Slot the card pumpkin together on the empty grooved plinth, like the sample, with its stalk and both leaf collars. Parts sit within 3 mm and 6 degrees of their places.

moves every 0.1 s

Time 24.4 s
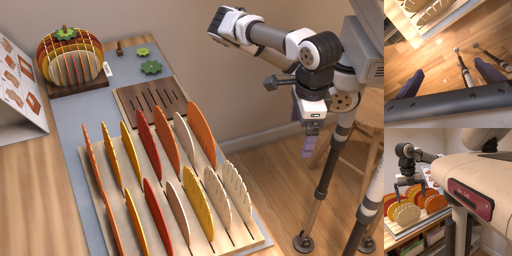C543 R567683440500600500495500600110e527657514

hold
R500498500
R500492500e500492500
R500483500e500483500
R500476500e500476500
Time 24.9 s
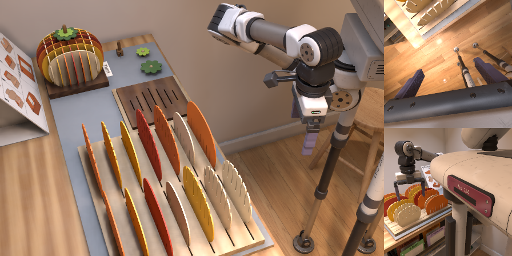C543 R567679440500600500495500600110e527654514

R500471500e501474499
R500472500e501475499
R500476500e501477500
R500480500e500479500
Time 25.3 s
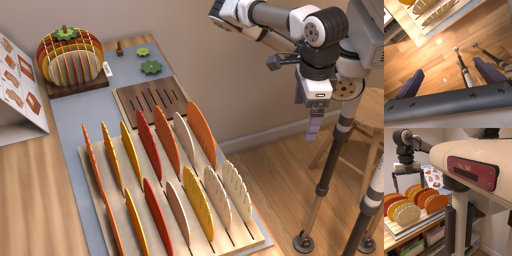C543 R567668440500600500495500600110e527644514

R500479500e500479500
R500479500e500479500
R500480500e500479500
R500482500e499480500
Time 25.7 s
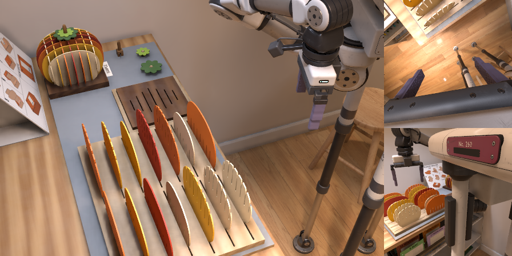C543 R567660440500600500495500600110e527635514

R500487500e498482501
R500494500
hold
hold
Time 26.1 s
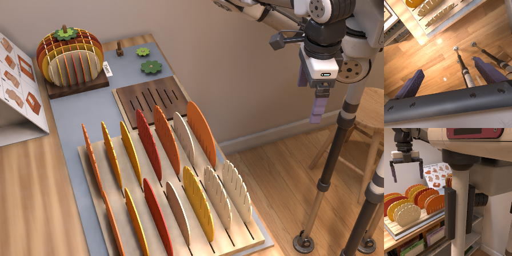C543 R567657440500600500495500600110e527631515

hold
hold
hold
B501498502
B504492509
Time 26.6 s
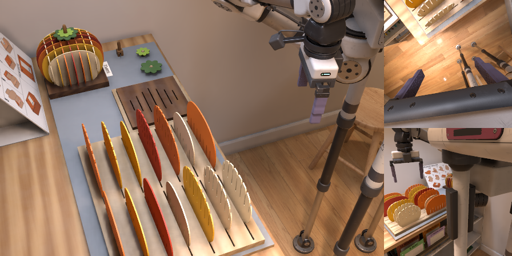C543 R567657440500600500495500600110e527631514

B508484518
B512476527
B515470534
B518464541
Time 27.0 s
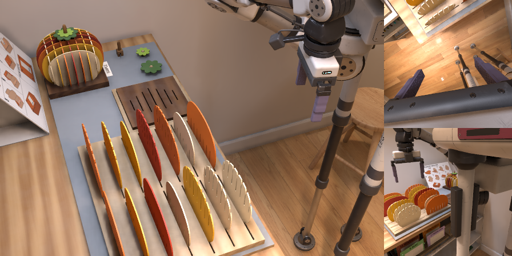C543 R567657441500600500488500599110e522631513

B520461545
B522459547
B522459547
B521460546
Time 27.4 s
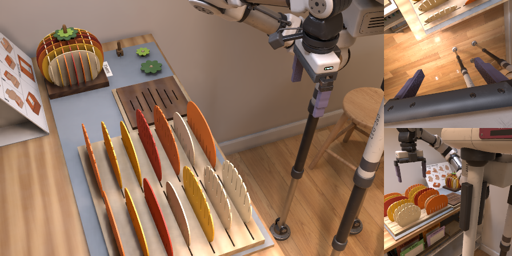C543 R567657445500600500476500597110e513631510

B519464542
B516469536
B513475529
B509482520
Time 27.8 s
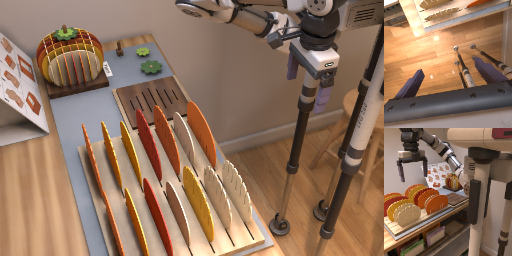C543 R566657447500600500466500594110e506631507

B504491511
hold
hold
hold
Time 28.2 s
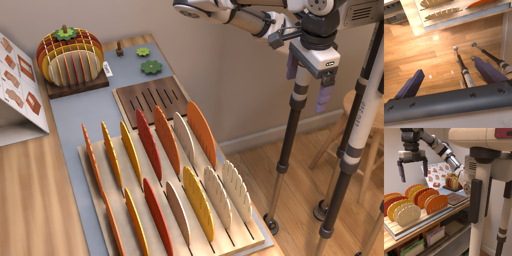C543 R566657447500600500464500593110e505631506

hold
hold
hold
R500501500500501500496
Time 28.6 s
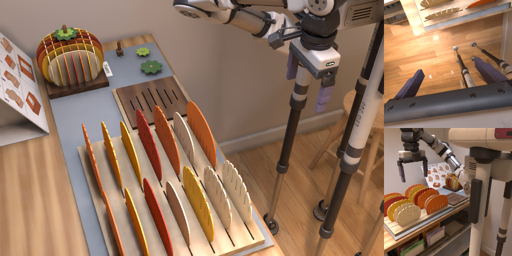C543 R566657447500600500464500593110e505631506

R495504499500504500500
R490508497500509500488
R485513495500514500500
R482517495500518500482
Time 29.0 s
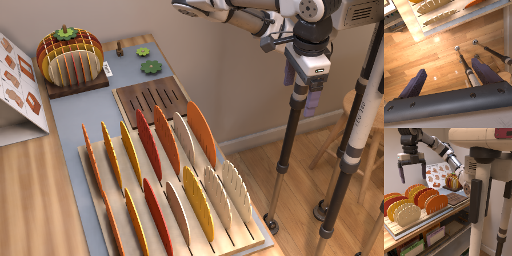C543 R562661446500600500477500597091e504632508

R480519494500520500500
R480519494500520500492
R480519493499520500500
R480519494499520500493
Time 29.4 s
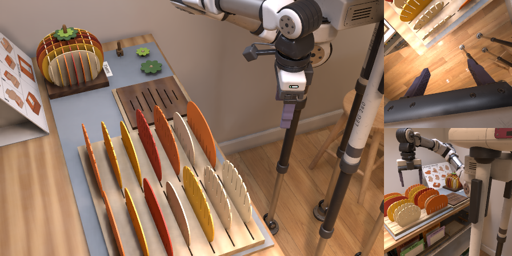C543 R554668443500600500505500600075e503633514

R479519494500521500500
R479519494500521500492
R479518493500521501500
R479518494500520500492
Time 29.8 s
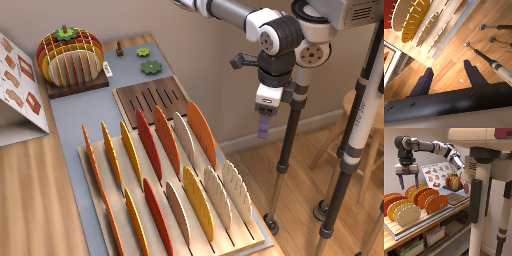C543 R547675441500600500530500595067e502634518

R479518494500520500500e494513503
R479519494500520500492e492518501
R480520493500520501500e494513501
R480519493499520501492
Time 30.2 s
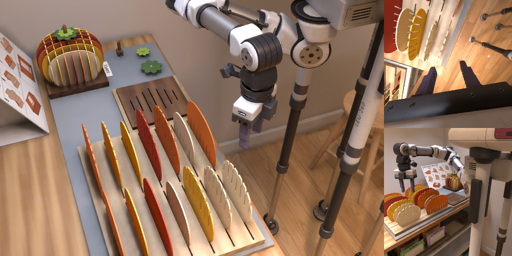C543 R538684438500600500558500581044e500638519

R480518494499520500500
R479519494500520500492
R479519494500521500500
R480519494500520500493
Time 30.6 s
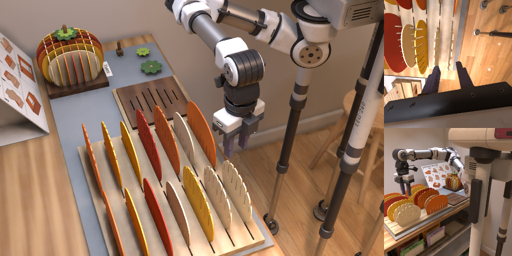C543 R529691435500600500579500562029e499640520

R480518494500520500500
R481518494500519501496
R484515495500516501500
R488510496499511500500
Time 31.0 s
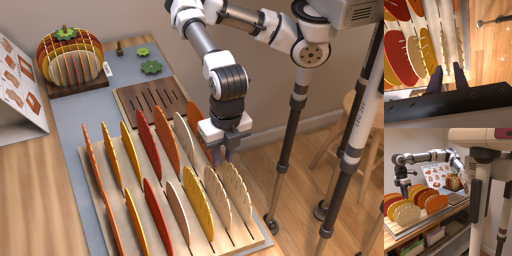C543 R523697433500600500590500543024e499641520

R494505498500506500500
R498502500
hold
hold
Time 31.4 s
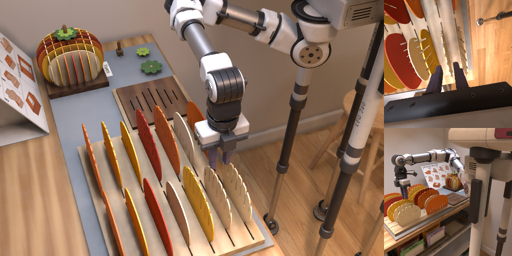C543 R521698433500600500593500538024e499641520

R500509497
R500518494
R501526493
R501527493
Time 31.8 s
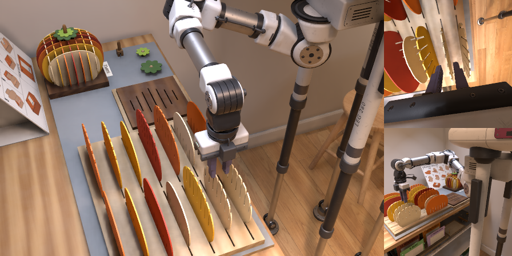C543 R521706431500600501593500538024e498644518

R500526495
R500522498
R500513500
hold
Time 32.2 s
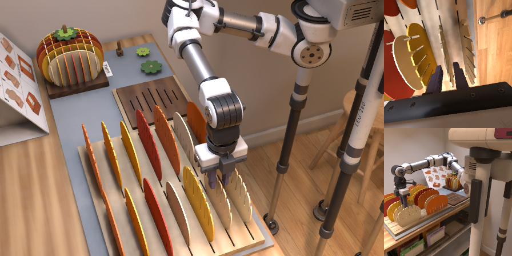C543 R521713430500600500593500538024e497647517

R500500500
R500500500500501500476
hold
hold
hold
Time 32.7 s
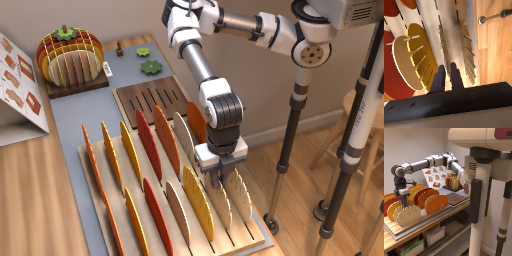C543 R521713430500600500593500537013e497647516

hold
hold
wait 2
R500487500
R499473501
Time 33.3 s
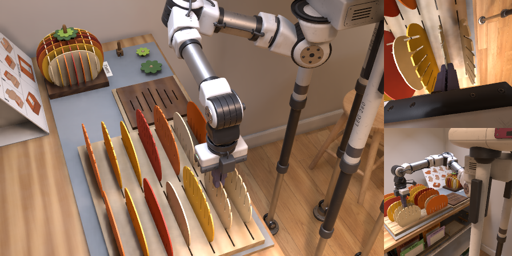C543 R521712430500600500593500537002e497647517

R498457506
R497453514e503490516
R492462531e500502531
R488478547500500500500e500509547
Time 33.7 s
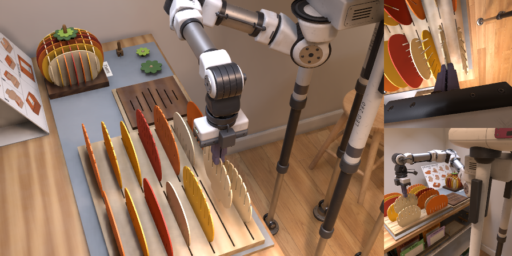C543 R520695435500600500593500537002e498643523

R485488556
R486490558
R486490558e517498561
R486490558e521499560
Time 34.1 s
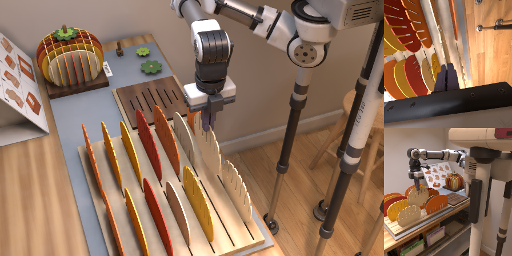C543 R514691458499600500593501537002e501645547

R486490558e523504557
R486491558e525509554
R485491558e529508552
R485490557e534504550
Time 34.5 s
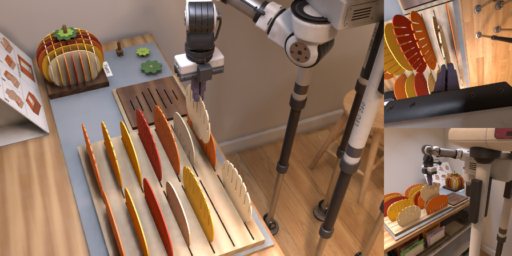C543 R508687478499600500593501537002e511647569

R486490557e541496548
R486490558e545493544
R486490558e548490539
R486490558e547492533
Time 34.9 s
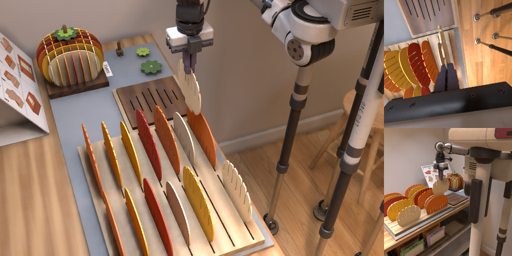C543 R502683500500600500593500537002e528645588

R486491557e543497528
R486491557e543494523
R486496557e540499521
R486503557501500500500e538498517
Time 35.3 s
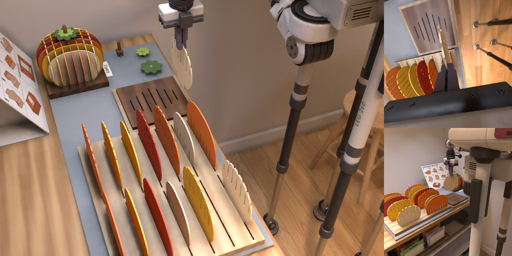C543 R495679526500600500593500537002e546644598

R488519551e533505515
R489533543e526512513
R493546528e515522512
R495551516
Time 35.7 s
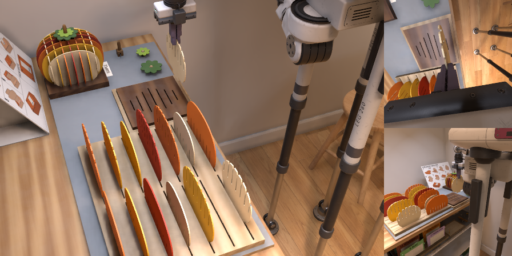C543 R491691543500600500593500537002e556649604

R498546506
R499534502
R500518500
hold
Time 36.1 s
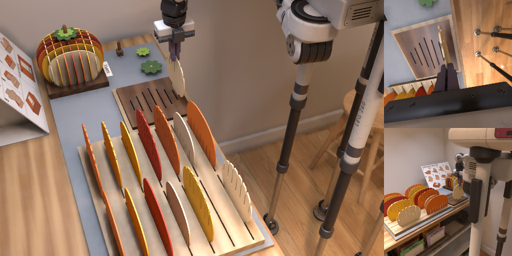C543 R490705545500600500593500537002e557656606

hold
hold
hold
R499503498
R498505497
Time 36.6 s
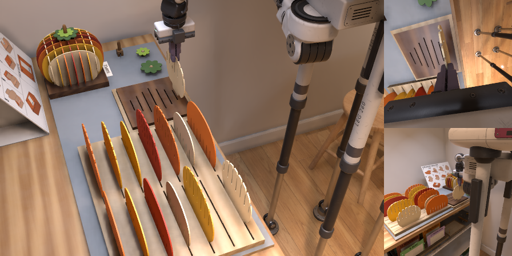C543 R490706545500600500593500537002e556656606

R498507497
R499507499
R500507500
R501506500
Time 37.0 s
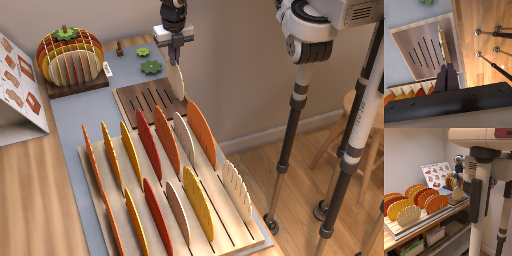C543 R490709544500600500593500537002e556657606

R500504500
R500502500
hold
hold
R500505500
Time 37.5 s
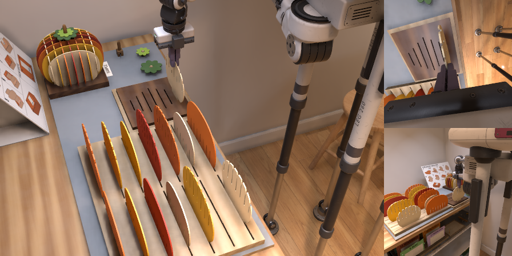C543 R490710544499600501593500537002e556658606

R500509499
R500509499
R500506499
R500503500
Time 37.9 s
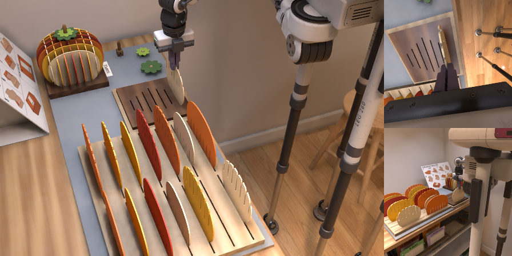C543 R490713544499600501593500537002e555659606

R500501500499500500511
hold
hold
hold
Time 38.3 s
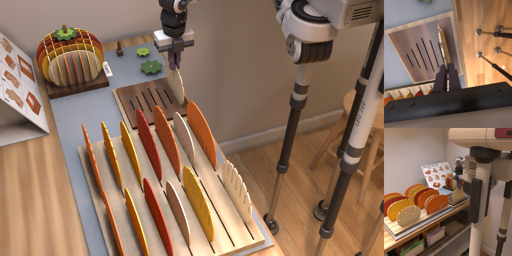C543 R490713544500600500593500537013e556659607

hold
hold
R500500500
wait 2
R500489499
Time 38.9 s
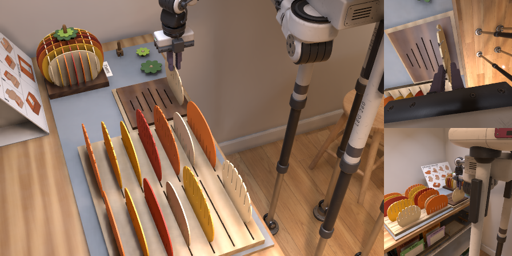C543 R490713544499600500593500537013e556659607

R499477497
R493466487
R487465475500500500503
R481475463
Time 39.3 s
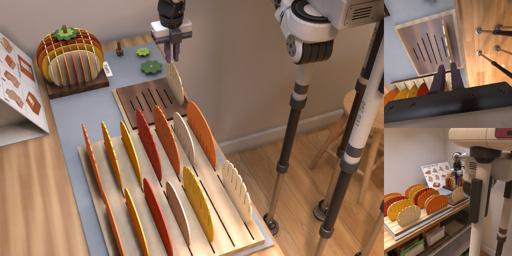C543 R487702539499600500593501537013e551653604

R477488455
R475498451
R475501450
R475502451
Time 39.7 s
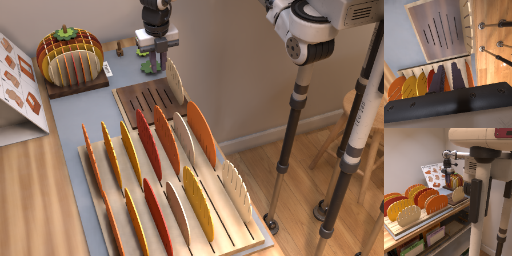C543 R478699520500600500593500537016e533649593

R475502451500500500503
R475501451
R475502450
R475502451
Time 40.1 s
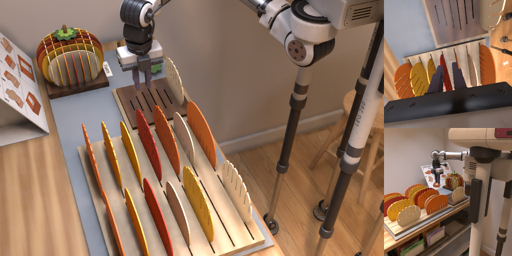C543 R469699501500600501593500537019e517647577

R475502451499500500503
R475501451
R475502451
R476502452
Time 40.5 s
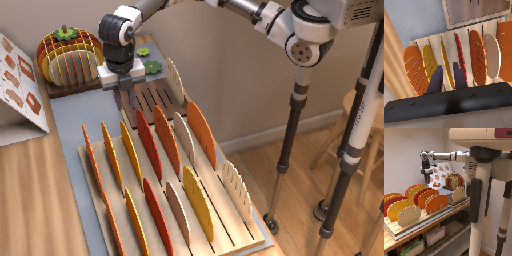C543 R459700481501600500593500537022e505648559

R477502454
R481501462
R486501473500500501503
R492501486
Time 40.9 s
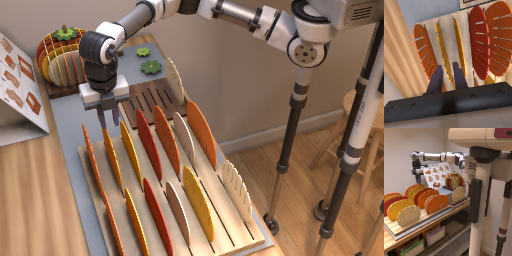C543 R452700465500600500593500537022e498649542

hold
hold
R500500501500500500503
hold
hold
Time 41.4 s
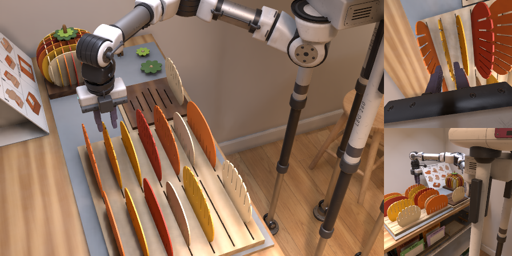C543 R451700464500600500593500537025e498650541

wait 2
R500510500
R500520500
R500526500500499500500
R499523499
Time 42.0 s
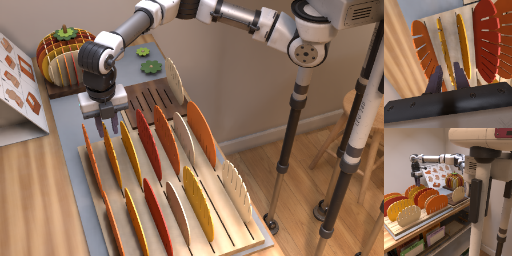C543 R451707464500600500593500537025e497652542

R500514500
R500506500
hold
R500500500500500500475
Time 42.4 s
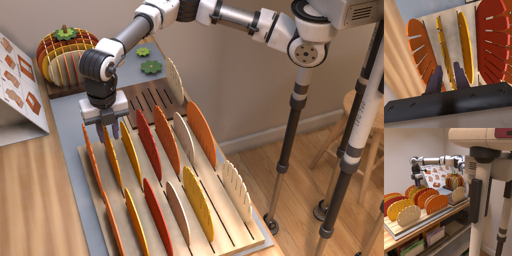C543 R451710464500600500593500538025e497654542

hold
hold
hold
hold
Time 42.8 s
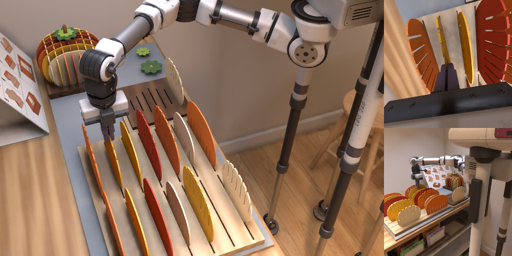C543 R451710464500600500593500538002e497654542

hold
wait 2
R500487500
R500474500
R500457500
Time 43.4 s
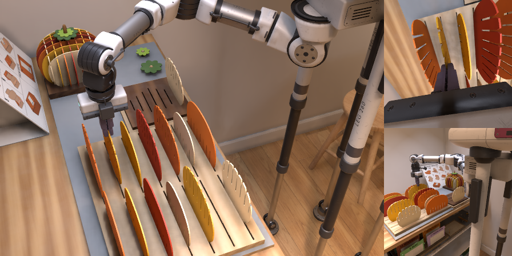C543 R451704464500600500593500538002e498652541

R500449501
R500443501
R501443503
R505445510
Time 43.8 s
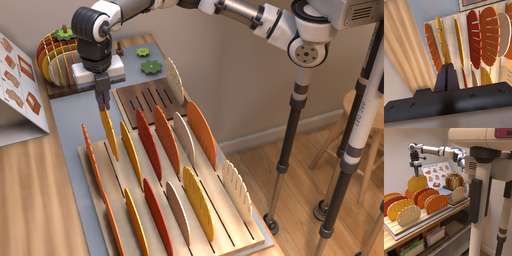C543 R451682464500600500592500538002e500642539

R508449519
R514461533
R518474543
R522490550500501500500
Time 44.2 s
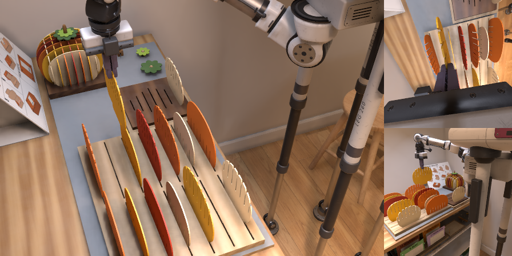C543 R457668478499600500592501538002e506635548

R523500551
R523508552
R523511552
R523513552
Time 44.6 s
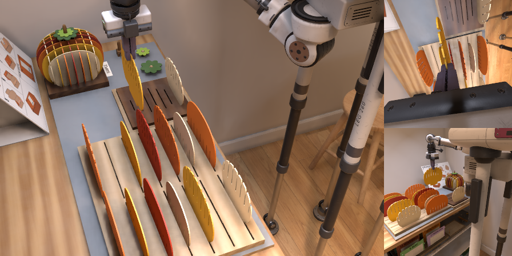C543 R466670499499600500593501537002e515635568

R523513552
R523512552
R523512552
R523514551
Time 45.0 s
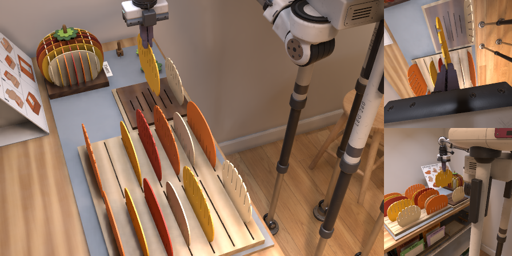C543 R474675520499600500593501537002e528640586

R522519549
R520527545e538517530
R518535539e540509525
R514543531e533509519
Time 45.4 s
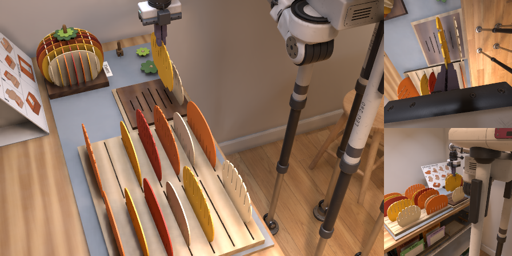C543 R481685535500600500593500537002e544647598

R510546522e523515515
R505542512
R502532505
R501517501
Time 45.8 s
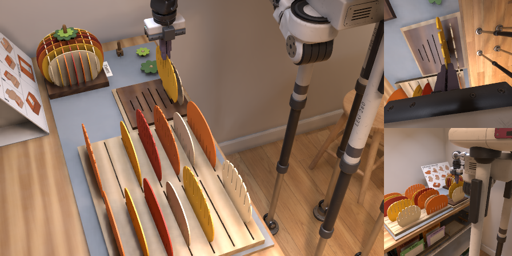C543 R483702542500600500593500537002e550653603

hold
hold
hold
hold
R500503500
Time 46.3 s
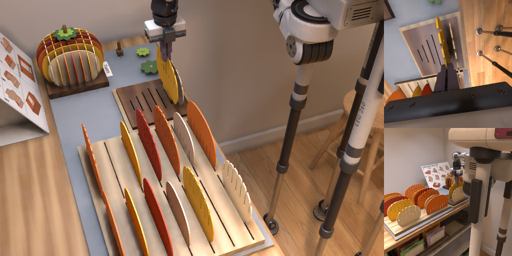C543 R484703542500600500593500537002e550653603

R501506501
R501508501
R500507501
R500507500
